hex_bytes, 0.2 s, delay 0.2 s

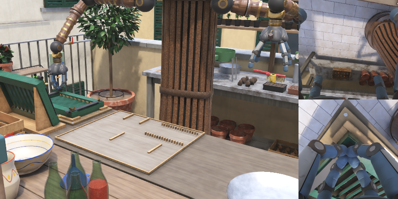R -623 638 2223, 0 100 0, 77 0 -64, 5, tips 0 -16 176, 9 -2 174, 0 9 174, -13 0 176. L 592 324 1583, 0 100 0, -95 0 -31, 195, tips 0 110 179, 110 0 179, 0 -110 179, -110 0 179. Base. Camera 728, 0 31 95, 100 -1 0

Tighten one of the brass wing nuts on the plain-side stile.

8018057FF7FC80FCA5FD38007F480C81780780A80080D8057EA80580E800800800800800800000800800800800800800800800800800800800800800800
